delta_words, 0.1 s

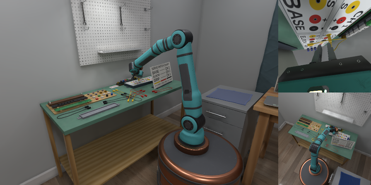R -1 423 1652, 26 60 76, -93 -4 36, 19. Base. Camera 1252, -1 34 94, 100 2 0

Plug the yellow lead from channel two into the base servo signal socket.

R right 18 up 13 near 10 cw 12 tipleft 3 B500500500
